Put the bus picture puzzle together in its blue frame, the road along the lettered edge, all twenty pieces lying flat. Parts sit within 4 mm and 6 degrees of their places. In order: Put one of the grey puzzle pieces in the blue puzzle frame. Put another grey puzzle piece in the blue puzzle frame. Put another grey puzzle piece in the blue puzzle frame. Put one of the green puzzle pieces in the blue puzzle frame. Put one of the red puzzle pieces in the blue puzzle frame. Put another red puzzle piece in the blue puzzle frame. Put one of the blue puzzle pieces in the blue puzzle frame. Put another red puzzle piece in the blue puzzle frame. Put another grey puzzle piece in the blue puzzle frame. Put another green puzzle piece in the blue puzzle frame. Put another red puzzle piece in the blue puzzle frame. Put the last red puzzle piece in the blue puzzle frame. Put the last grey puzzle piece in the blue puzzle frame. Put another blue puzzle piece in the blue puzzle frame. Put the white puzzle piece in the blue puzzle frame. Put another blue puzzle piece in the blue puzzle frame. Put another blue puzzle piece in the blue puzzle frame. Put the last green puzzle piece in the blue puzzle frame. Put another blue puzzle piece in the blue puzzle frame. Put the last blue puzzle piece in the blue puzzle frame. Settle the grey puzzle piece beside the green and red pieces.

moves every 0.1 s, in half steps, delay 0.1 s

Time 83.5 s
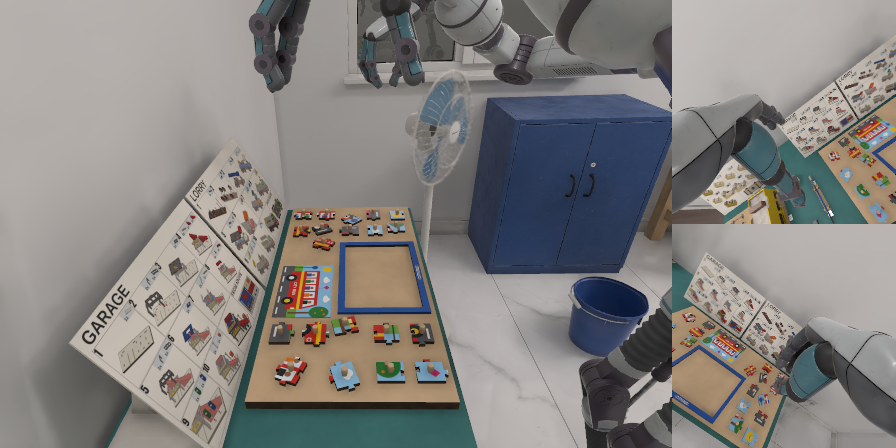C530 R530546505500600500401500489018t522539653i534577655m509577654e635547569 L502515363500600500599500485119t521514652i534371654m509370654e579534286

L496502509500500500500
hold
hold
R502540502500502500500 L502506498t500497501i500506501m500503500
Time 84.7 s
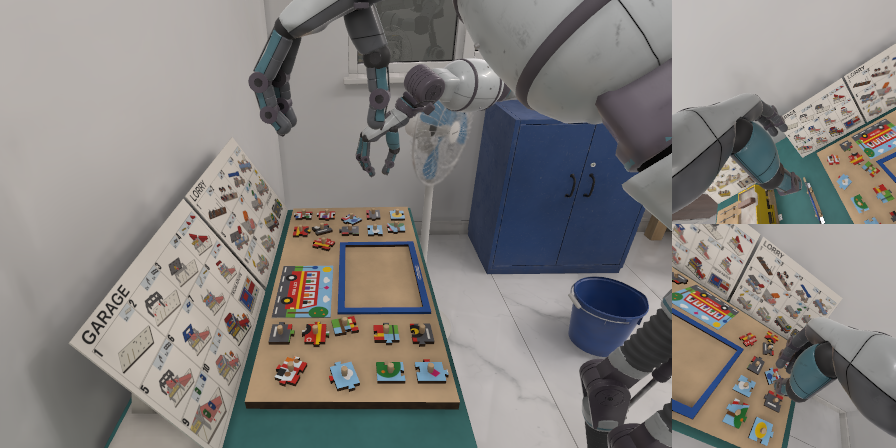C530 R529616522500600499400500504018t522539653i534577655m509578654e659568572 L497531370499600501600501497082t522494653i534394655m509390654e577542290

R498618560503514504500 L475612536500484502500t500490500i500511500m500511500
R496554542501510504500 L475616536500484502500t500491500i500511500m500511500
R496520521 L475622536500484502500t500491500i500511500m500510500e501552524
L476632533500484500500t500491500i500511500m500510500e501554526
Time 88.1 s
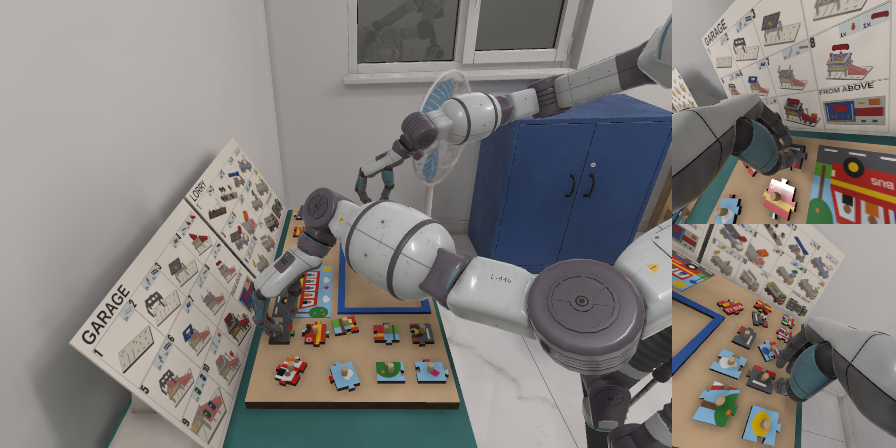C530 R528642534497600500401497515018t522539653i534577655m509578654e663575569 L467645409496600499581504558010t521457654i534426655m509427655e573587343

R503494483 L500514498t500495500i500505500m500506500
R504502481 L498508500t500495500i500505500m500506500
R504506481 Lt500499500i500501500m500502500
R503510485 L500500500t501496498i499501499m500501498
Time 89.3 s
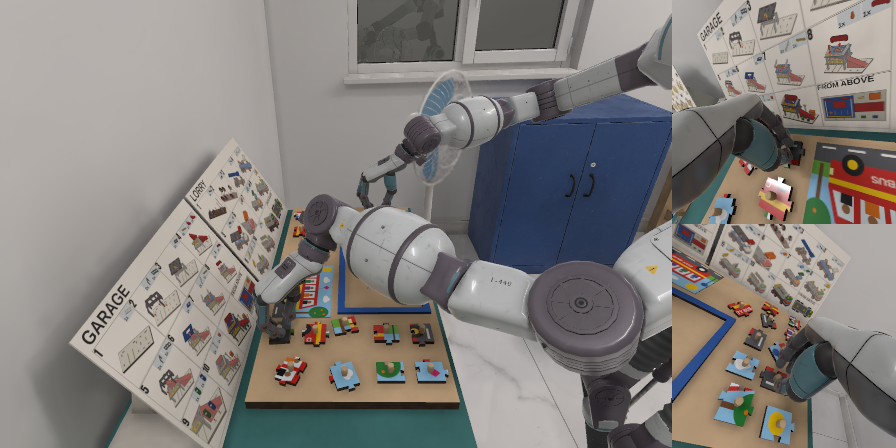C530 R529644529497600500401497515018t522539653i534577655m509578654e663577568 L467647409496600499581504558000t521452653i533430655m509433655e574588344

hold
Li499503499
Li499503499
Lm500502498
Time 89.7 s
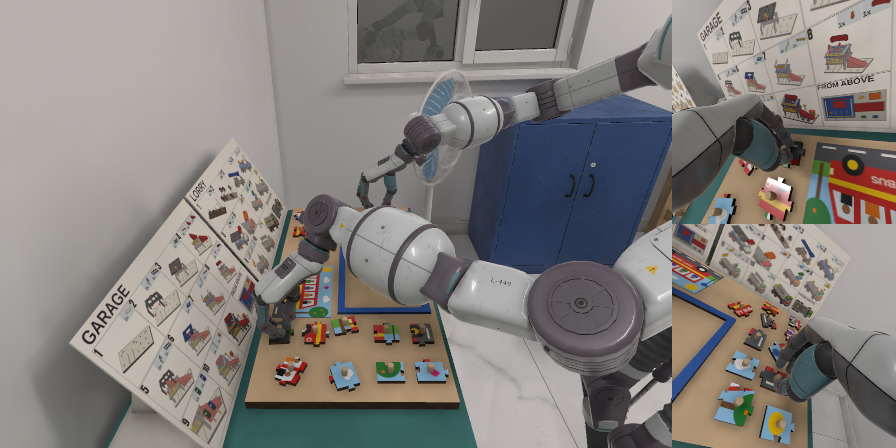C530 R529644529497600500401497515018t522539653i534577655m509578654e663577568 L467648409496600499581504558000t521452653i534430655m509433655e574588344

Lt501494498
L500498500
L500490500
L500478500
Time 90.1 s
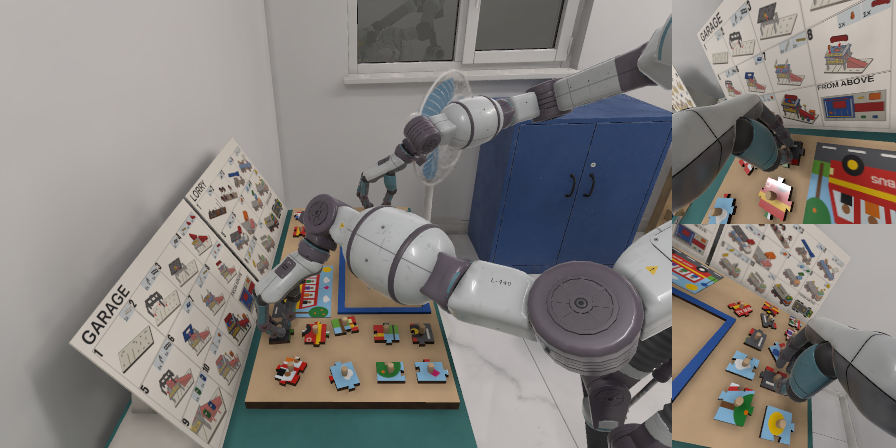C530 R529644529497600500401497515018t522539653i534577655m509578654e663577568 L467647409496600499581504558000t522452653i534430655m509434654e574588344

L502464502500504500500m500502500
L508456509500512498500
L526458527500534498500e500486459
L547470550501558496500e506490442
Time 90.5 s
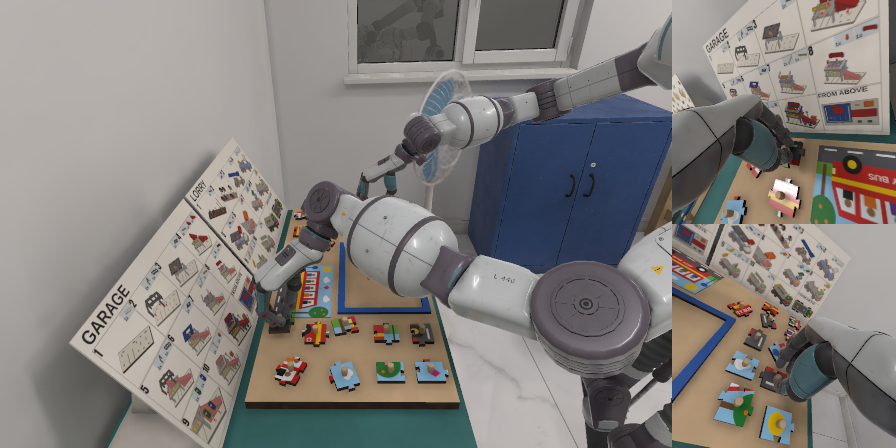C530 R529644529497600500401497515018t522539653i534577655m509578654e663577568 L468639411497600499585503553000t522452653i534430655m509434654e573587341

R500500500 L569486566503582493500e515496432
L580496580504598491500e515496436
L585500585504604491500e510490449
L585502587502606489500e501484467
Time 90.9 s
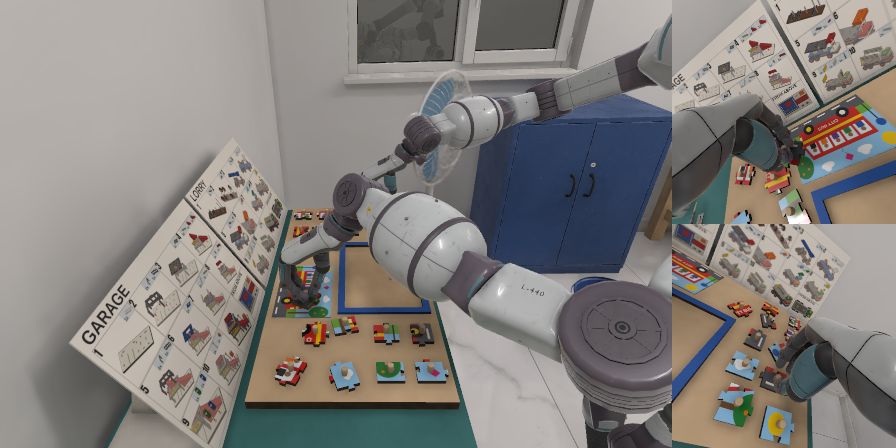C530 R529643529497600500401497515018t522539653i534577655m509578654e663577568 L483636426500600500600500493000t522452653i534430655m509434654e575585329

L583500587502604489500e493478487
L581500588502602491500e485476505
L579500586500602492500
L580502584498602492500
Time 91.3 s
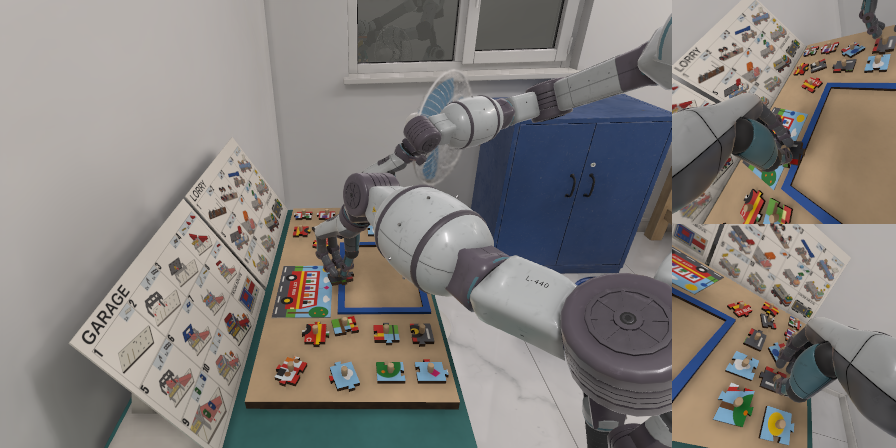C530 R529643529497600500401497515018t522539653i534577655m509578654e663577568 L500637443504600496568494427000t522452653i534430655m509434654e573580326

L581498586498600492500
L581498586496600493500
L584500589495602495500
L586500591495604495500
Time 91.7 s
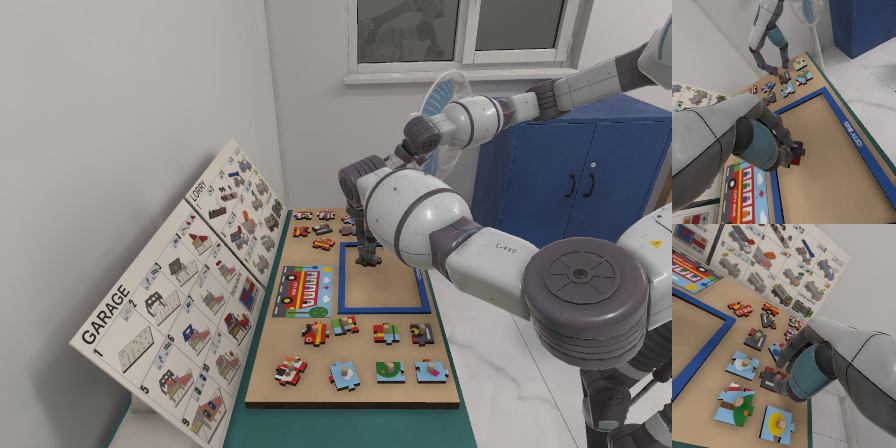C530 R529644529497600500401497515018t522539653i534577655m509578654e663577568 L518637461501599489501489401000t522452653i534430655m509434654e568577339

L586498591493606497500
L585498589494604499500e488478639
R500504500 L575504577494588501500e497480623
R500510500i500498500m500499500 L559510557496568501500e504486599
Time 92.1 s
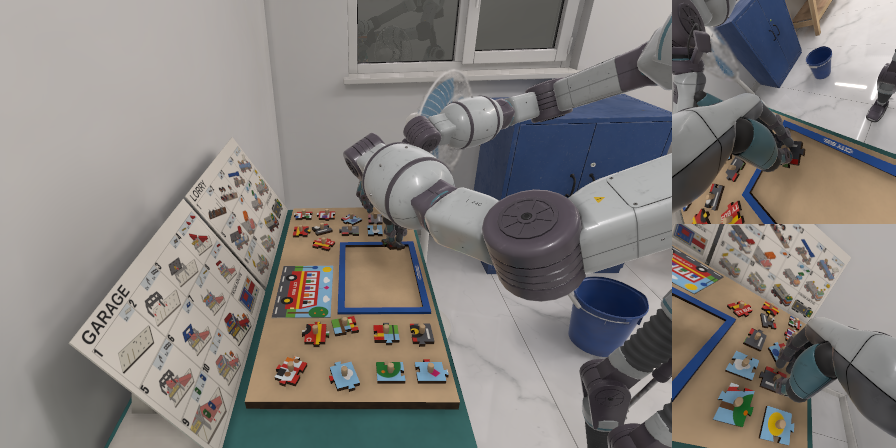C530 R529644529497600500401497515018t522539653i534577655m509578654e663577568 L535637479491599488433485427000t522452653i534430655m509434654e565575365

R500518500502498500500t500504500i500495500m500496500 L535520534498542498500
R500522498t500505500i500494500m500495500 L515526515498518498500
R500522498i500494500m500495500 L503528504
R498514500t500504500i500494500m500495500 L500520500
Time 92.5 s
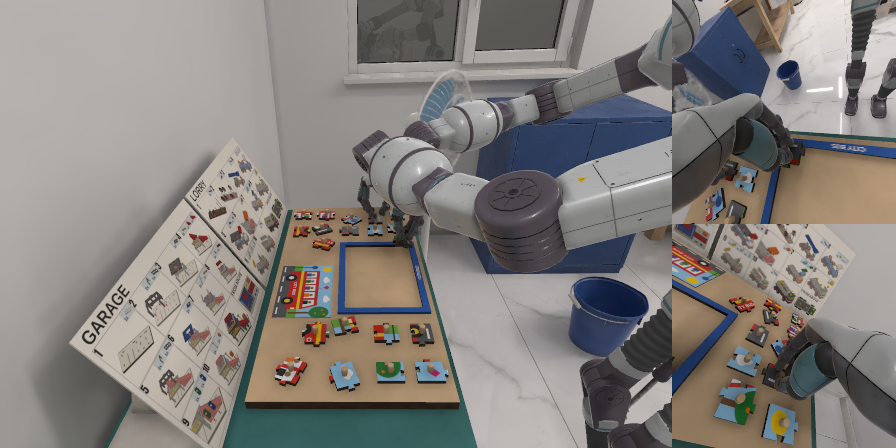C530 R529647529497600501401497514011t522542653i534573655m509574655e663579567 L541641485488599489417484447000t522452653i534430655m509434654e566574379

R498506502t500504500i500494500m500495500 L500510500500500500500
R500504500t499504500i500495499m500495500
Rt499500500i500498499m500499500
Rt500503499i499497499m500499499
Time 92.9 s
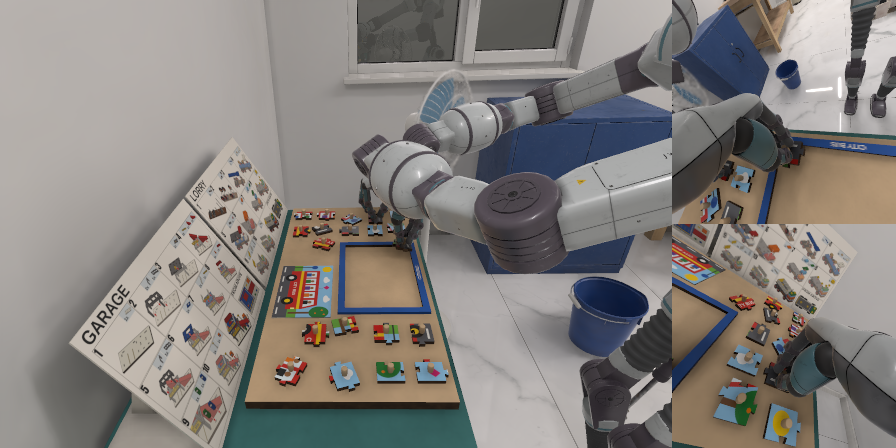C530 R529649529497600501401497514001t521545654i534566655m509568655e663580567 L541643485488599488417484447000t522452653i534430655m509434654e567575380

Rt501506498i499497499m500498498
R500500500
Rt501506498i499497499m500497499 L500500500
hold
hold
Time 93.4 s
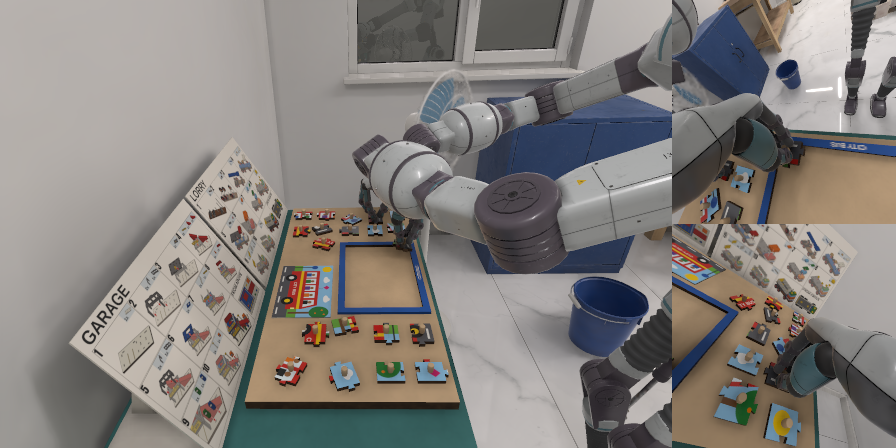C530 R529649529497600501401497514000t522546653i534565655m509569654e663580567 L541643485488599488417484447000t522452653i534430655m509434654e567575380

L496500503500502500500
L495502503500504498500
L495504503
L498508500
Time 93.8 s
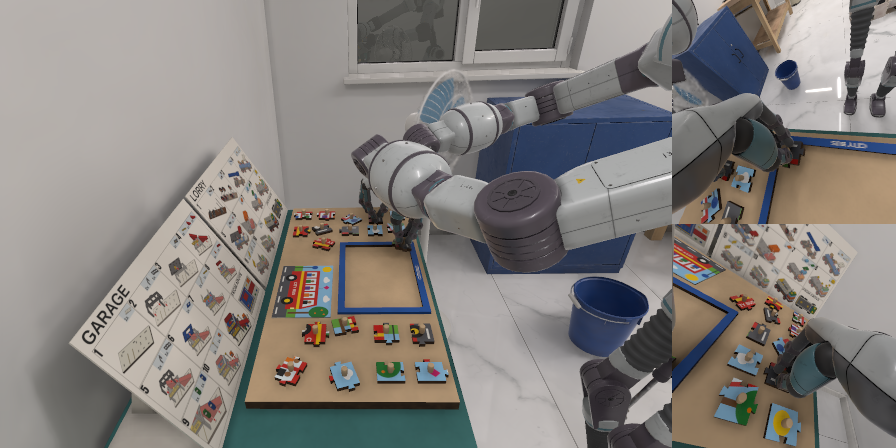C530 R529649529497600501401497514000t522546653i533565655m509568654e663580567 L541643485488599488416484448000t522452653i534430655m509434654e567575381

L500508500
L500508500
L503504504
L505502505
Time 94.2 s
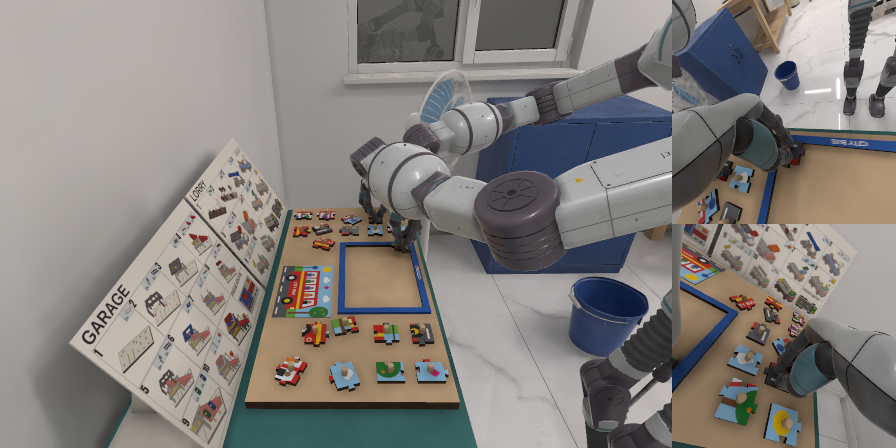C530 R529649529497600501401497514000t522546653i533565655m509568654e663580567 L541645486489599488416484449000t522452653i534430655m509434654e568575382

L505502505
L502502502502500498500
L500506498507500493500
L495508495512500487500
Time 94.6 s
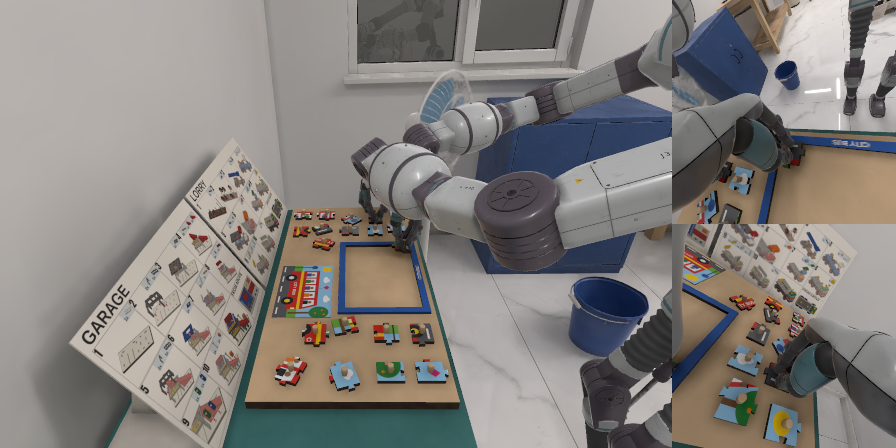C530 R529649529497600501401497514000t522546653i533565655m509568654e663580567 L541646486489599489416485449000t522452653i534431655m509435654e568576383

L492510491517500482500
L490512492518500480500
L493510495514500487500
hold
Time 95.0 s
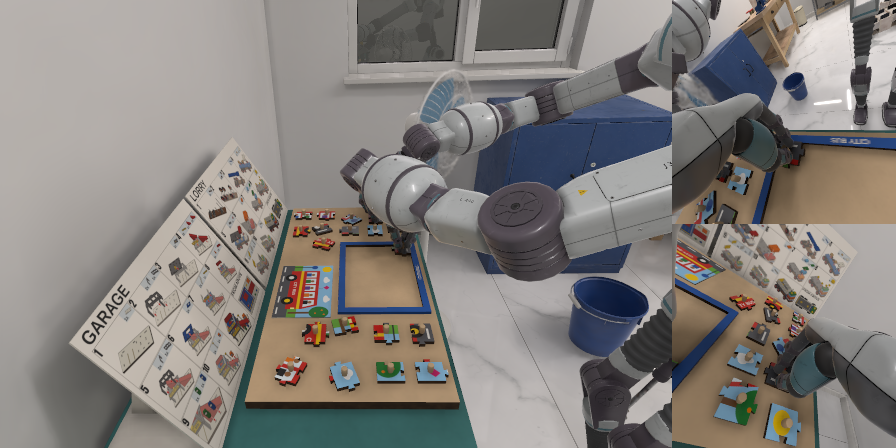C530 R529649529497600501401497514000t522546653i533565655m509568654e663580567 L540647485501600499415500448000t522452653i534430655m509435654e570580381

hold
L502500500
hold
hold
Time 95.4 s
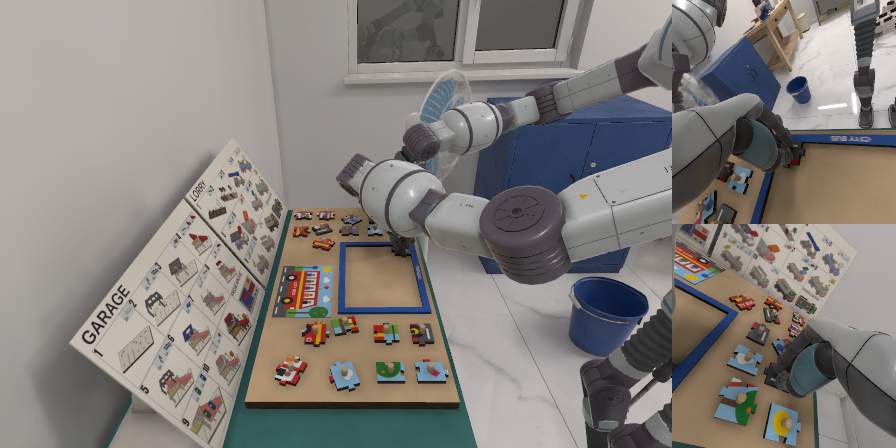C530 R529649529497600501401497514000t522546653i533565655m509568654e663580567 L540648485503600502415503448000t522452653i534430655m509435654e570581380

L500502502500500498500
L502502502499500496500t500498499i499501499m500498499
L502502502t500504500i500496500m500493500
Lt500508500i500493500m500489501
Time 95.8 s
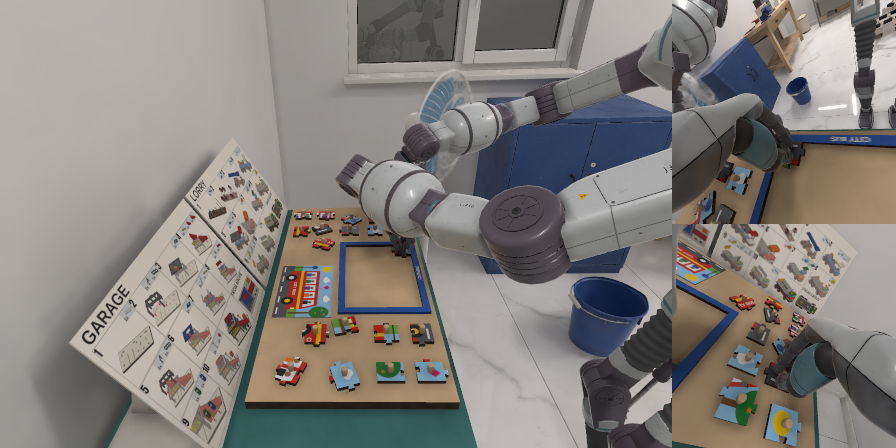C530 R529649529497600501401497514000t522546653i533565655m509568654e663580567 L540648485504600501415504448000t521453653i534430655m509434654e570581381

Lt500508500i500493500m500490501
Li500496500m500495500
L500498500t500502500i500499500
L500494500
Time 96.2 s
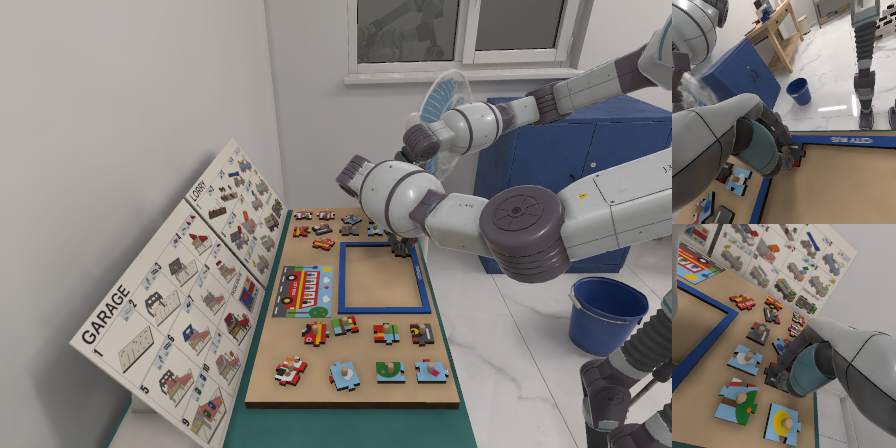C530 R529649529497600501401497514000t522546653i533565655m509568654e663580567 L540648485504600501415504448017t521461653i534423654m509423654e570581381

L500484500
L500476498
L500466490500498500500e487486474
L501462473500494500500
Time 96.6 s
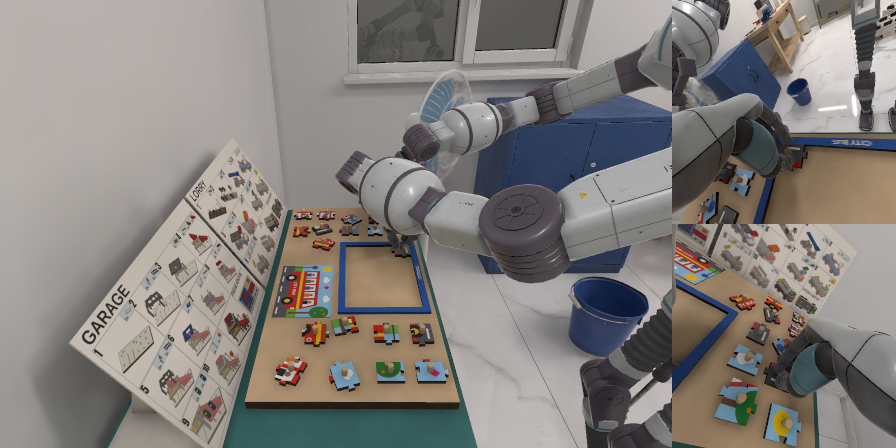C530 R529649529497600501401497514000t522546653i533565655m509568654e663580567 L540645485504600501415504448018t521461653i534423654m509423654e570580380

L498472439500486500500
L497484405502480500500
L499496376502474500500e510520351
L501498365500472500500e519514341
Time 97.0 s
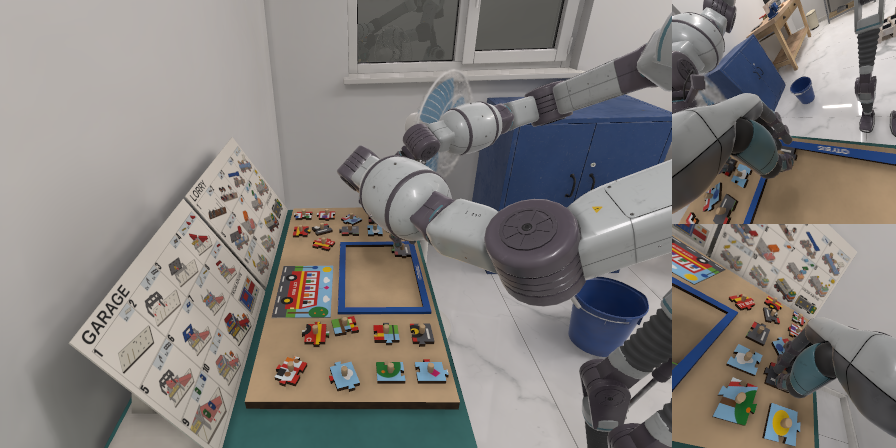C530 R529649529497600501401497514000t522546653i533565655m509568654e663580567 L540639474503600502420503440018t521461653i534423654m509423654e568580363

L501500363500470498500e527508343
L501504363502470498500e539508349
L499502364502472498500e546500356
L499500364500472498500e552494363
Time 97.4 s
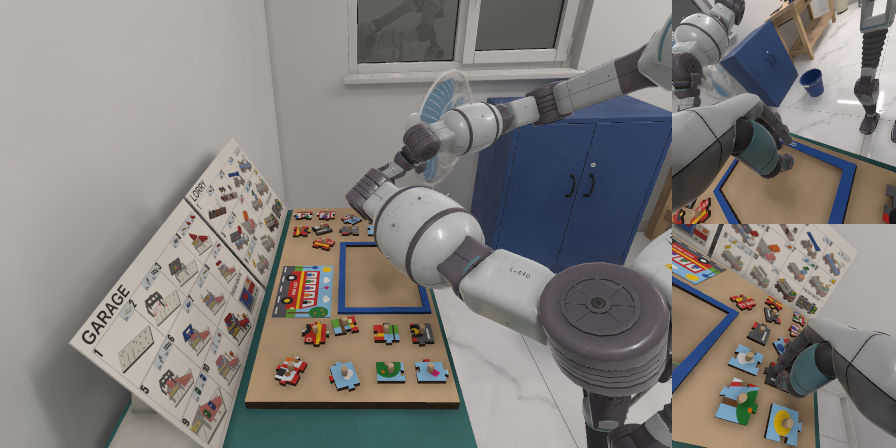C530 R529649529497600501401497514000t522546653i533565655m509568654e663580567 L540639445502600503435503424018t521461653i534423654m509423654e573583330

L501506365500472498500e557490370
L500508371500472500500
Ri500498499m499496498 L499508394500478500500
L500512422500484498500
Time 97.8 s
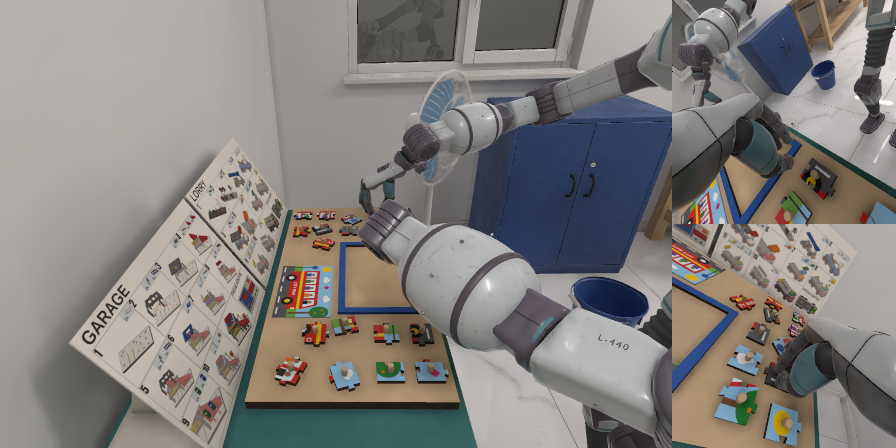C530 R529649529497600501401497514000t522546653i533565655m509568654e663580567 L540640416501600504452504412018t521461653i534423654m509423654e585580302

L500512459500492498500
L499510486498496500500
hold
Rt500505499i499496499m500498500
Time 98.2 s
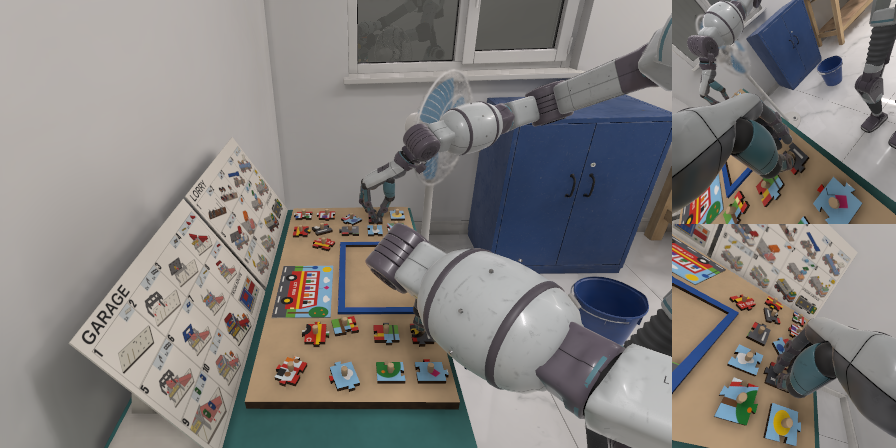C530 R529649529497600501401497514000t522546653i534565655m509567654e663580567 L540642406501600504459504409018t521461653i534423654m509423654e591580293

hold
hold
hold
hold
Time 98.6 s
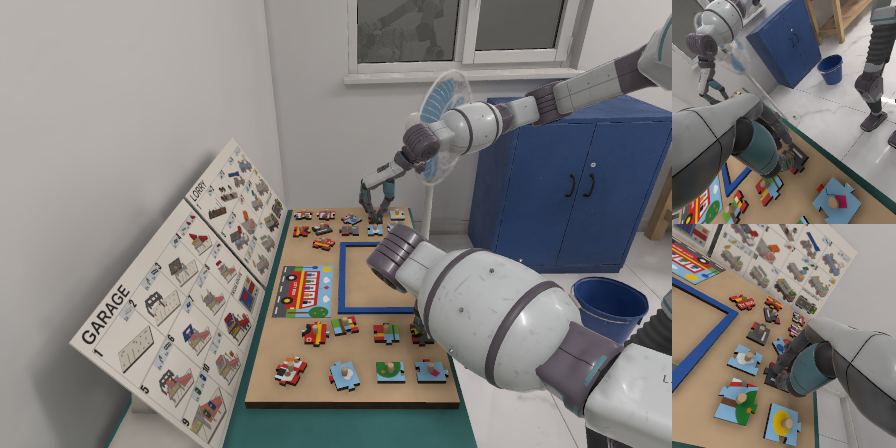C530 R529649529497600501401497514000t522546653i534565655m509567655e663580567 L540642406501600503459503409018t521461653i534423654m509423654e591580293

hold
L498506500502500500500
L496514499502502500500t500498500i500501500m500501500
L498522498t500495500i500504500m500504500
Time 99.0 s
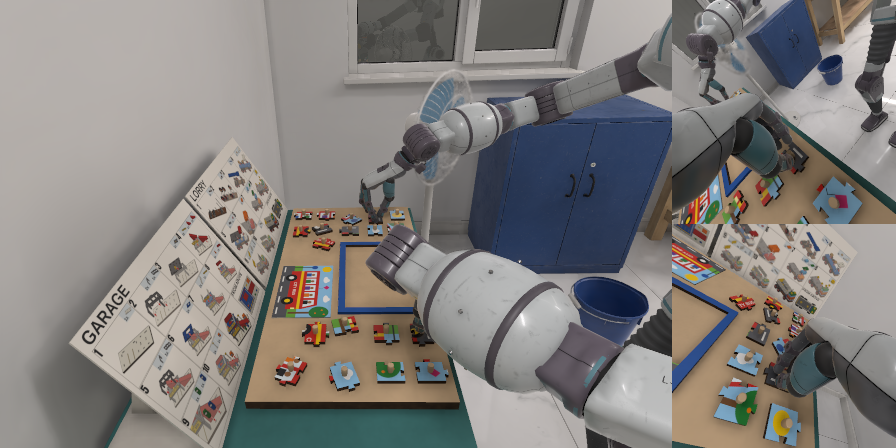C530 R529649529497600501401497514000t522546653i534565655m509567655e663580567 L539643406501600504459504409018t521461653i534423654m509423654e591580293

L498522500i500504500m500504500
L500518500t500496500i500504500m500504500
L500512500t500496500i500505500m500504500
L500508500t500496500m500504500
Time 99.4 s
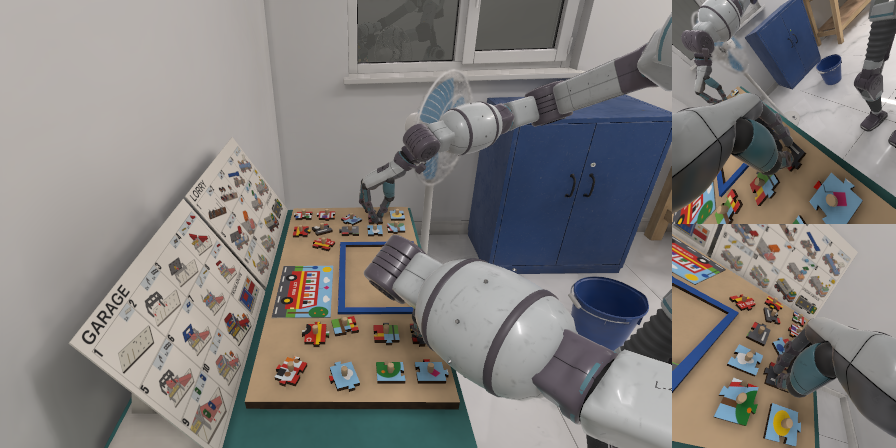C530 R529649529497600501401497514000t522546653i534565655m509567655e663580567 L539647406501600504458504409008t522456653i534428655m509428654e591582294

Lt500496500i500505500m500505500
Lt500501500i500505500m500505500
Lt500498499i500501499m500500499
Lt500494498i499501499m500500499
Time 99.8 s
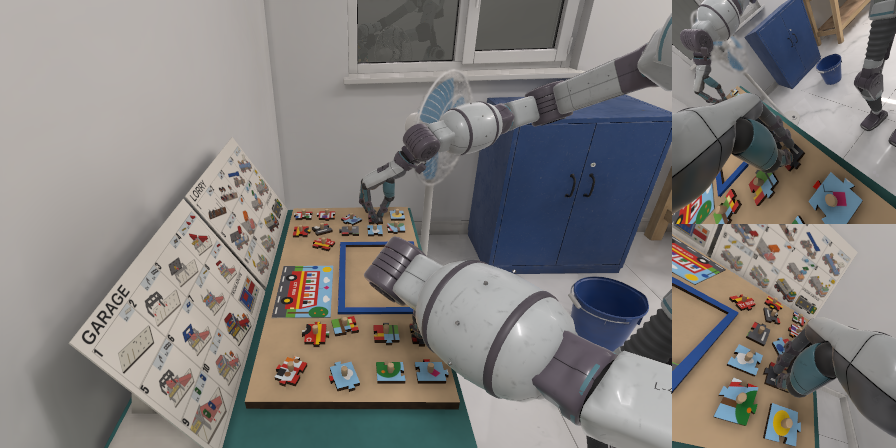C530 R529649529497600501401497514000t522546653i534565655m509567655e663580567 L539648406501600504458504409002t522455654i534433655m509432655e592582294

Lt501492498
Li499502499m500502499
Lt500496499
Li499503499
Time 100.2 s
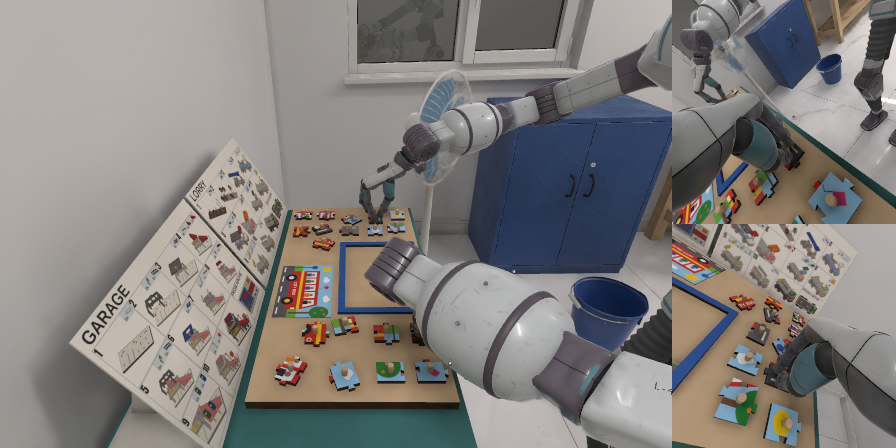C530 R529649529497600501401497514000t522546653i534565655m509567655e663580567 L539648406501600504458504409001t522452653i534431655m509431654e592582294

hold
L500498500
L500488500
L500476500
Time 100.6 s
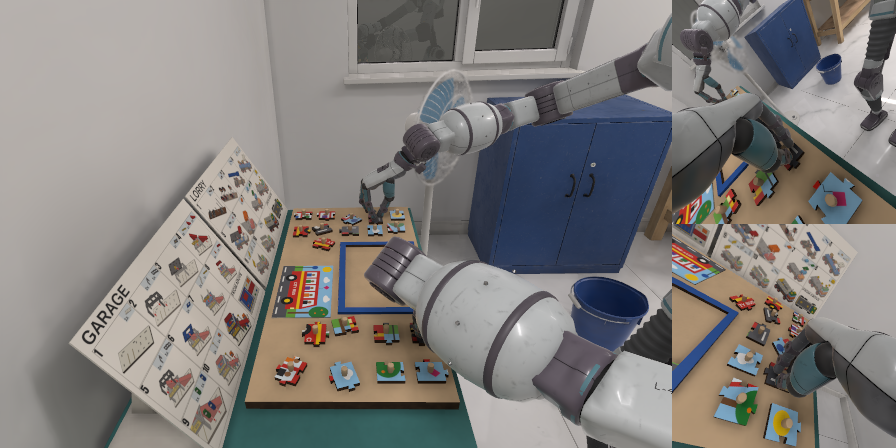C530 R529649529497600501401497514000t522546653i534565655m509567655e663580567 L539648406501600504458504409001t521452653i533431655m509431654e592582294

L499462504e491480496
L499456516
L500458549496500503500
L505472585495500505500
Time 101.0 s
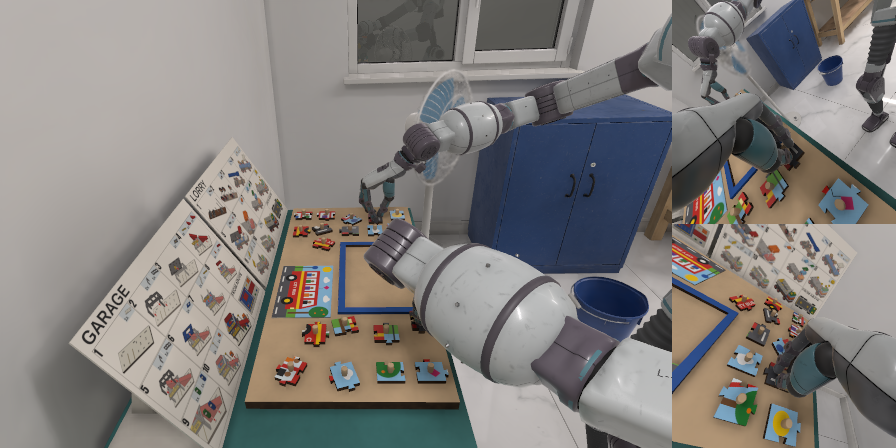C530 R529649529497600501401497514000t522546653i534565655m509567655e663580567 L539639408501600504458504409001t521452653i533431655m509431654e590579294

L504484620493500507500
L504494640491500508500e442508604
L504498648490500510500e440504618
L504498648492500510500e446504625
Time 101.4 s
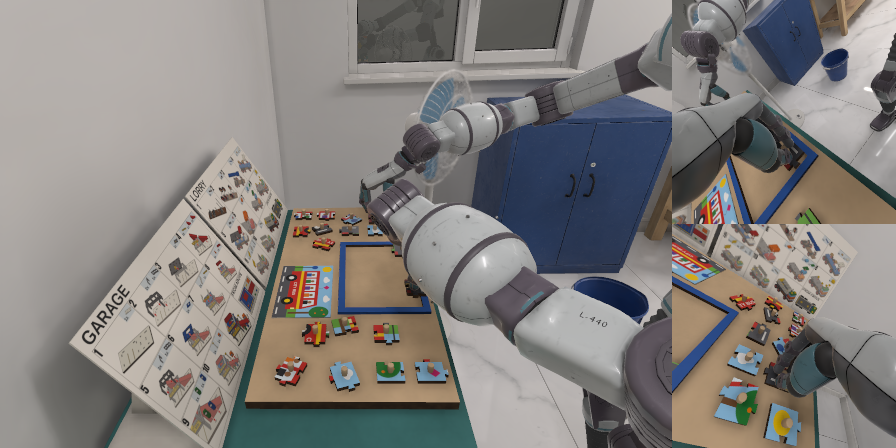C530 R529649529497600501401497514000t522546653i534565655m509567655e663580567 L540637434496600498458496409001t521452653i533431655m509431654e580581310

L506500648492500510500e455502630
L505502642492500512500e463500628
L504506618494500509500e475498609
L505514585497500507500
